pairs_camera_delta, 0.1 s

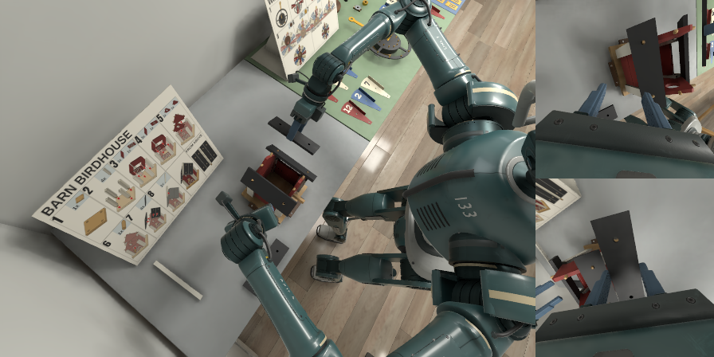R 84 -141 786, -31 62 72, 53 -52 67, 50. L -26 93 675, 10 -11 99, 89 -44 -14, 63. Base. Camera 819, 10 -37 -92

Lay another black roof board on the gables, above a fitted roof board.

R: position x=-1 y=+26 z=-37 rotation rx=-6.7 ry=-5.7 rz=+1.0 grip=-10 | L: position x=+4 y=+14 z=+1 rotation rx=-3.4 ry=-1.8 rz=+8.0 | base forward=+0 left=+0 turn_left=+0.0
